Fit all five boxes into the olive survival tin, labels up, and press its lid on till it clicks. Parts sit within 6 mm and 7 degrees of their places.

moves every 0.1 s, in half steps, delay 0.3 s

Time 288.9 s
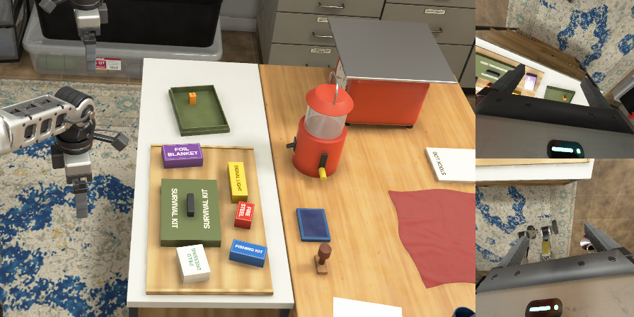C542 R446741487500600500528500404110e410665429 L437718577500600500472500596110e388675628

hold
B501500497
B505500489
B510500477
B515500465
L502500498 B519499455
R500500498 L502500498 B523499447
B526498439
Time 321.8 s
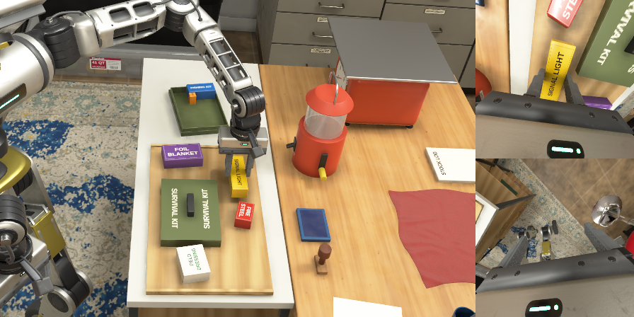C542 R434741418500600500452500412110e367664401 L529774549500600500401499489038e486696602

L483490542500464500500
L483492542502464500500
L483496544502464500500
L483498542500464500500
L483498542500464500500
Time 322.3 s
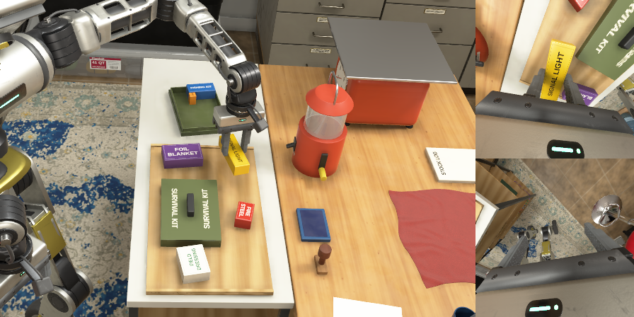C542 R434741418500600500452500412110e367664401 L526766558500600499407500463038e479696612

L483500544500464502500
L483500544500464502500
L485500542500464500500
L485498542500464500500
L483500544500464500500
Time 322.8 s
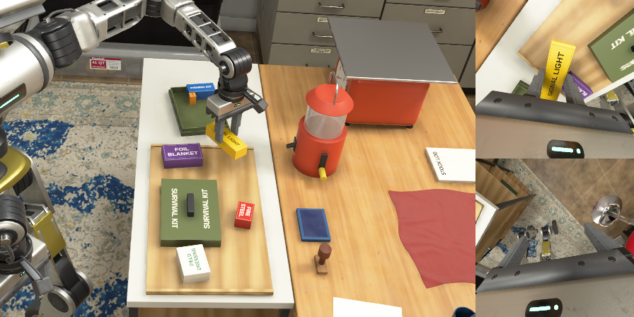C542 R434741418500600500452500412110e367664401 L521765570500600500425500433038e470700620

L483500544500464500500
L483500542500464500500e460526519
L483500542502464500500
L483502542500464500500
L483502544500464500500
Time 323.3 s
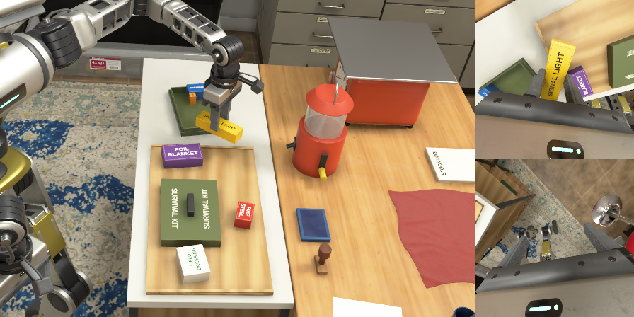C542 R434741418500600500452500412110e367664401 L516765582500600499453499412038e460705627

L483504544500464500500
L483506542502464502500
L485510542502464500500e466522509
L485514540500464500500
L487520534500466500500
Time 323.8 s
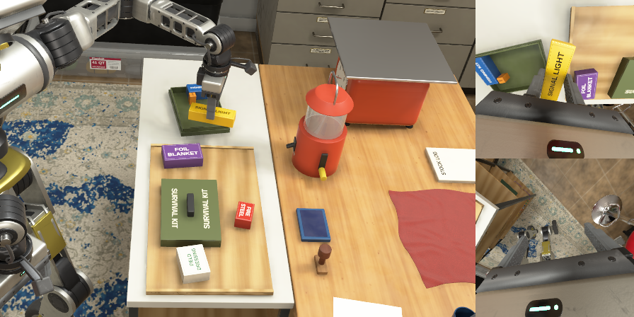C542 R434741418500600500452500412110e367665401 L511766594500600499486499401038e449711632

L488524528500470500500
L492522516500478500500
L498516506500486500500
L500508502500492500500
hold
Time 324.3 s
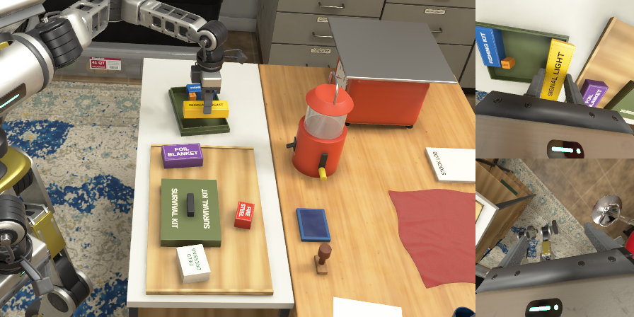C542 R434741418500600500452500412110e367664401 L507770604500600500518500402038e441715634

hold
hold
L500502498
L500506496
L500510498
L500514500
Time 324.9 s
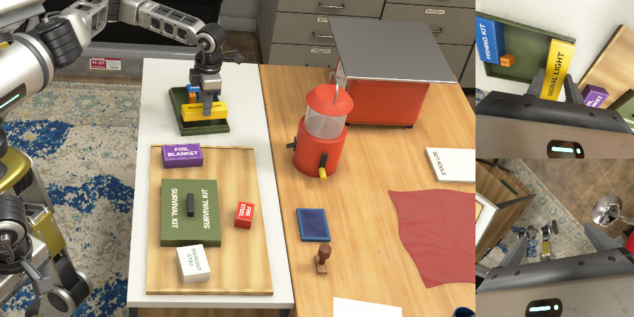C542 R434741418500600500452500412110e367664401 L507772605500600500526500403038e441716634

L500520500
L500526500e504506498
L500526498
L502522496
L502516498
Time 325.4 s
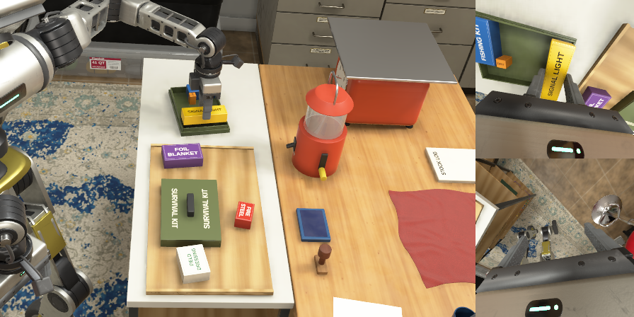C542 R434741418500600500452500412110e367664401 L507776604500600500525500403038e441715634

L500512498
hold
hold
L502500500
hold
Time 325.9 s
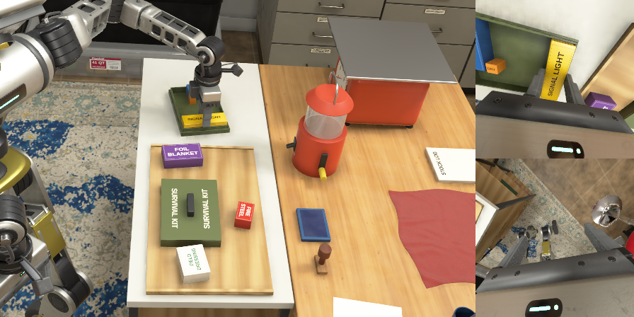C542 R434741418500600500452500412110e367665401 L507782604500600500525500403038e442715633

L500500500500500500510
L500500500500500500506
hold
hold
hold
hold
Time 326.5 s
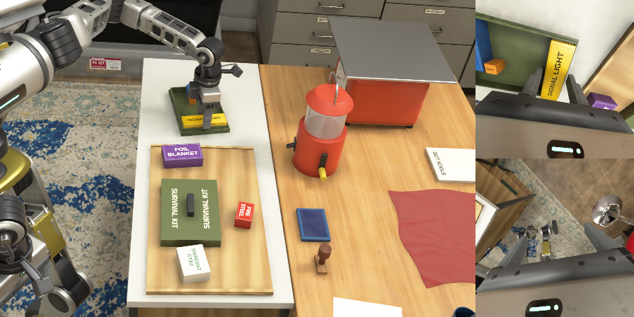C542 R434741418500600500452500412110e367665401 L507782604500600500525500403044e442715633

L500486500
L502472494500502500532
L508460472500504500500
L517452448500508500500
L525462426500510500500
L528480409500512500500
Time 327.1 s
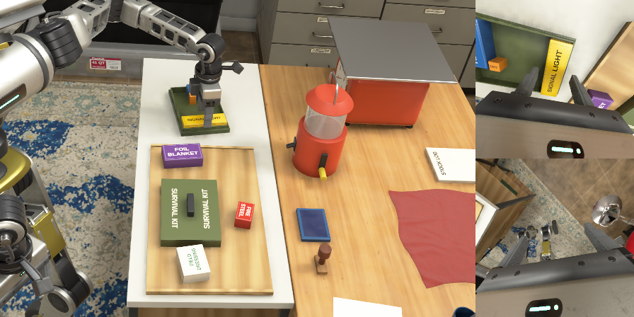C542 R434741418500600500452500412110e367665401 L507778603500600500524500403075e442715634

L530492403500514500500
L530496403500514500500
L530500403500514500500
L530500401498512500500
L530500401498512500500
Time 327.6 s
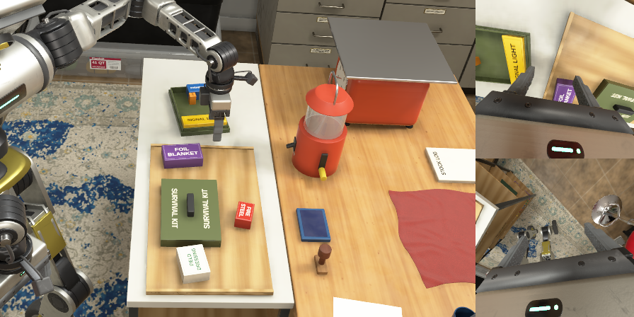C542 R434741418500600500452500412110e367665401 L515771580500600500514500401076e458707628

L530500403500514500500
L530500403500514500500
L532500403498514500500
L532498403498514500500
L530498405500512498500
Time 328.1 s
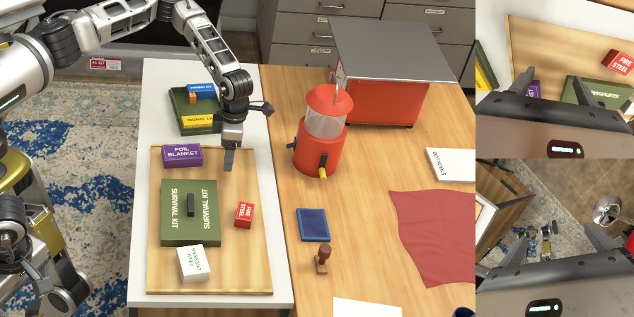C542 R434741418500600500452500412110e367665401 L523771554500600500501500400076e480696611

L528500409500512498500
L525500418500512500500
L519500440498508500500
L511500462498504500500
L506500484
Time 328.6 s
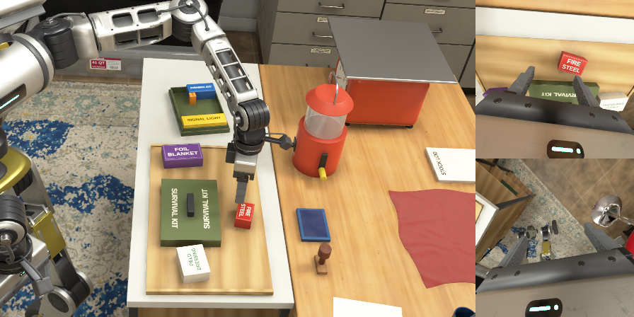C542 R434741418500600500452500412110e367664401 L532771528500600500489500401076e493694587

L502500496500502498500
hold
hold
hold
hold
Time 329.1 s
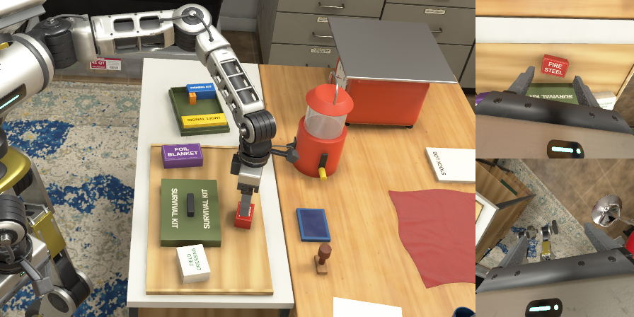C542 R434741418500600500452500412110e367665401 L534771521500600500485500401076e496695578

L500510500
L500524500
L500538500
L500542500
L500532500
L500520500
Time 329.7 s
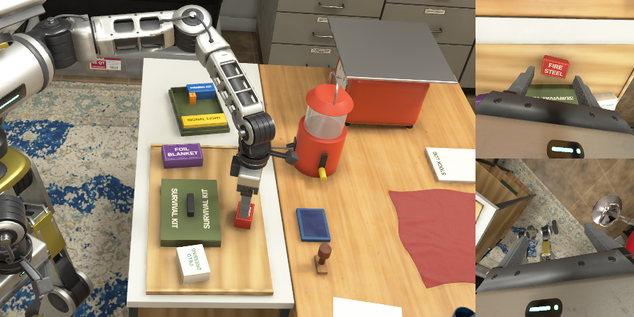C542 R434741418500600500452500412110e367665401 L534773521500600500485500401076e496696578

L500510500
hold
hold
L500498500500500500479
hold
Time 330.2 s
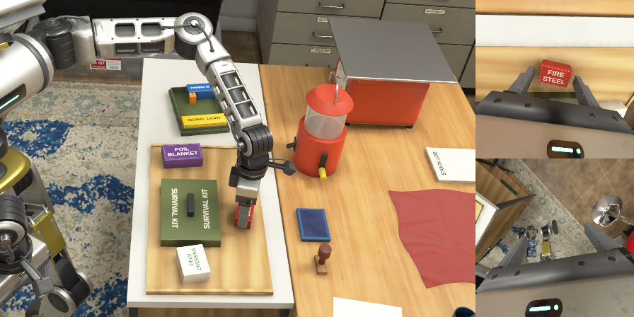C542 R434741418500600500452500412110e367665401 L534781521500600500485500401076e496699577

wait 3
L500500500500500500496
hold
hold
L500486500
L498466502
L494442514
